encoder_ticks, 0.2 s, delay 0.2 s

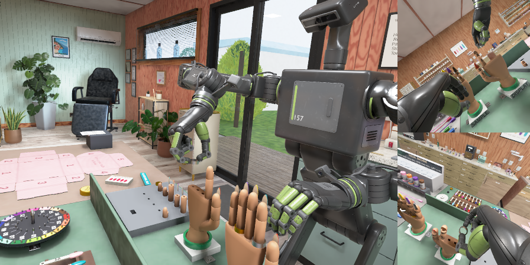R joints 97 29 -95 102 61 -59 89, 542 2 1024, 1 36 -93, 100 1 1, 9, tips 18 30 107, 18 62 108, 6 45 63, -10 43 56, -22 42 51. L joints 37 68 -72 135 -29 -49 93, 451 177 940, 63 -19 -75, -72 21 -66, 8, tips 15 -36 124, 21 -58 125, 4 -58 125, -12 -58 122, -28 -60 109. Torso joints 425. Camera 858 461 1218, -57 -80 -21, -82 57 6
3148,2381,963,3207,2736,1372,3065,9,18,30,107,18,62,108,6,45,63,-10,43,56,-22,42,51,2467,2822,1225,3580,1716,1487,3103,8,15,-36,124,21,-58,125,4,-58,125,-12,-58,122,-28,-60,109,425

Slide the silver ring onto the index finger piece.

3166,2297,988,3189,2733,1305,3138,5,17,31,105,18,58,106,6,44,66,-10,42,58,-21,41,53,2467,2822,1224,3580,1717,1487,3103,8,15,-35,124,21,-59,125,4,-58,126,-12,-58,122,-28,-60,109,425
